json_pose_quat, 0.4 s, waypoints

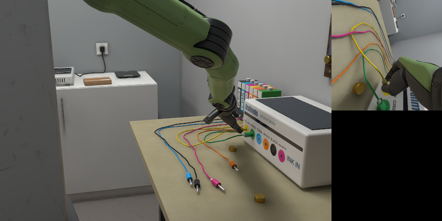R 296 -749 62, -7 -64 -77, 99 -16 4, 2, tips 15 35 124, 16 60 125, 7 45 63, -10 43 56. Base. Camera -643 -53 461, 87 -40 -28, -42 -91 -1
{"arm": {"position": [0.296, -0.749, 0.062], "rotation": [0.234, 0.719, 0.606, -0.247], "gripper": 0.002, "thumb": [0.015, 0.035, 0.124], "index": [0.016, 0.060, 0.125], "middle": [0.007, 0.045, 0.063], "ring": [-0.010, 0.043, 0.056]}, "base": [0.000, 0.000, 0.000]}

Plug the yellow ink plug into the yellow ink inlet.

{"arm": {"position": [0.288, -0.769, 0.062], "rotation": [0.245, 0.724, 0.597, -0.242], "gripper": 0.000, "thumb": [0.018, 0.065, 0.111], "index": [0.021, 0.032, 0.111]}}
